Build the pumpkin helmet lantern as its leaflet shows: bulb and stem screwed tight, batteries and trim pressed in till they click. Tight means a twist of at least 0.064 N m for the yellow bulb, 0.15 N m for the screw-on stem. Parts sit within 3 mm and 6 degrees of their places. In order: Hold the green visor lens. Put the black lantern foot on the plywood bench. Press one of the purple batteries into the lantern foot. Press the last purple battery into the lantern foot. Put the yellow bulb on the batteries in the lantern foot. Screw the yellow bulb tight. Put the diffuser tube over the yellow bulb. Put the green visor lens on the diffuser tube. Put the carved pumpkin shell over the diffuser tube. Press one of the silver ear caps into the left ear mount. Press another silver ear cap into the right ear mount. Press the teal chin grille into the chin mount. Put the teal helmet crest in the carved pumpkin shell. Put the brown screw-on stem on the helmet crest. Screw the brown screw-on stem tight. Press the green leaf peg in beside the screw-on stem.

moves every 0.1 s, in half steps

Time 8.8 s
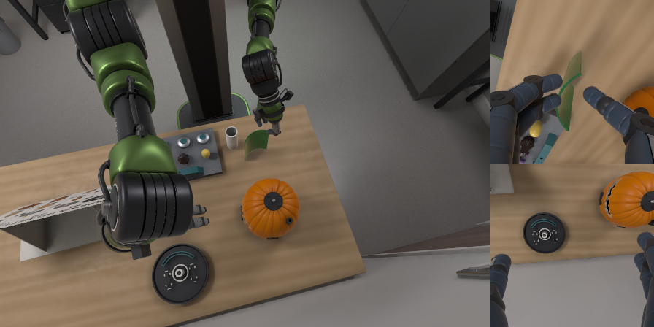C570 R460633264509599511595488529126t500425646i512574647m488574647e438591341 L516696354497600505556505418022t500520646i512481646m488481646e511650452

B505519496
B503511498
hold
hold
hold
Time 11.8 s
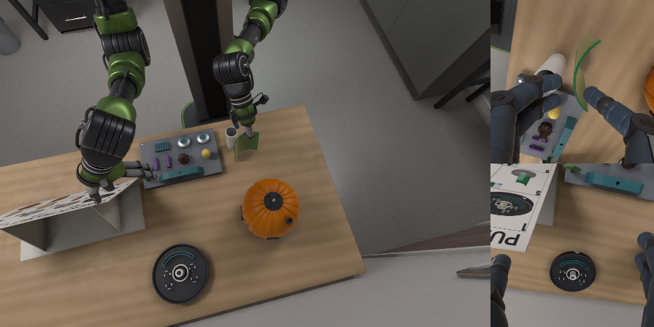C570 R419668295500600500587500550126t500425646i512574647m488574647e418641383 L495696352497600504548505413022t500520646i512481646m488481646e516650446

hold
hold
R501498502
L501500502
hold
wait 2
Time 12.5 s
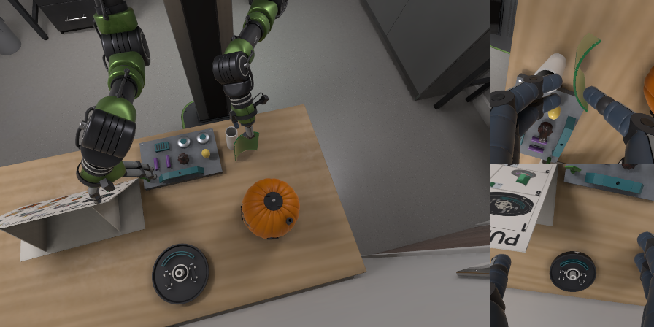C570 R419668295500600500587500550126t500425646i512574647m488574647e418641383 L495696352497600504548505413022t500520646i512481646m488481646e516650446

R501498502 L502520501
L505540503500502500500
L507554502
L505554503
L503544503
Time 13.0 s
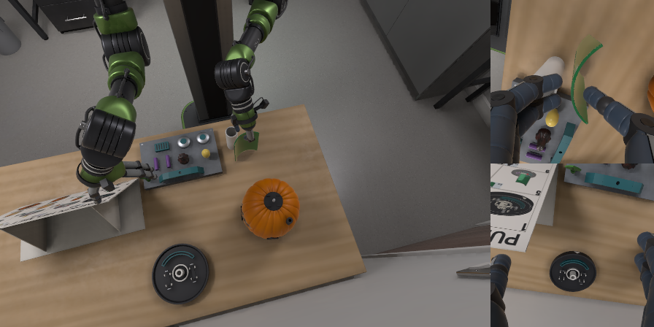C570 R420668295500600500587500550126t500425646i512574647m488574647e418641383 L496703352497600505548505412022t500520646i512481646m488481646e516650447

L501536504
L501526504
L501520502
hold
hold
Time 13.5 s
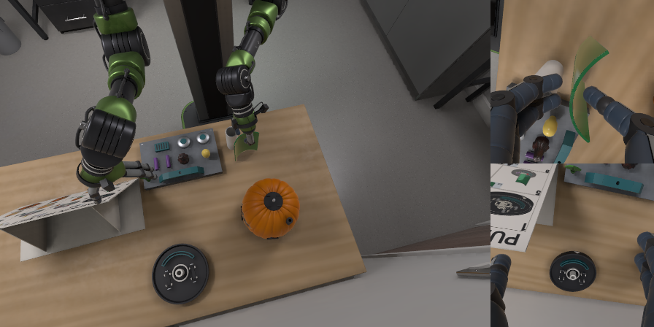C570 R420668295500600500587500550126t500425646i512574647m488574647e418641383 L496708352497600505548505412022t500520646i512481646m488481646e516650447

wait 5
L501500502
hold
hold
Rt500508500i500492500m500492500 Lt500495500i500504500m500504500
Rt500512500i500488500m500488500
Rt500511500i500489500m500489500 Lt500495500i500504500m500504500
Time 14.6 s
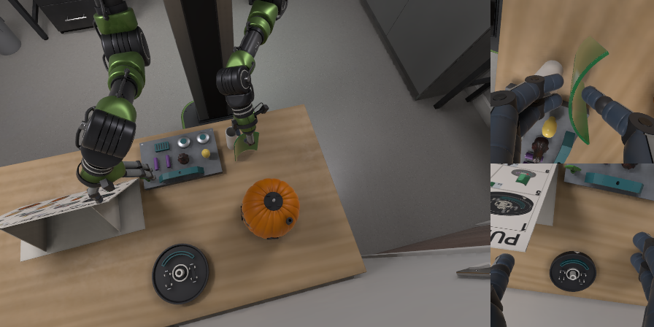C570 R420668295500600500587500550118t500432646i512567647m488567647e418641383 L496708352497600504548505412016t500517646i512484646m488484646e516650447

Rt500510499i500490499m500490499 Lt500495500i500505500m500505500
Rt500511500i500489500m500489500 Lt500495500
Rt500511500i500489500m500489500 Lt500495500i500505500m500505500
Rt500512500i500488500m500488500 Lt500495500i500505500m500505500
Rt500511500i500489500m500489500 Lt500495500i500505500m500505500
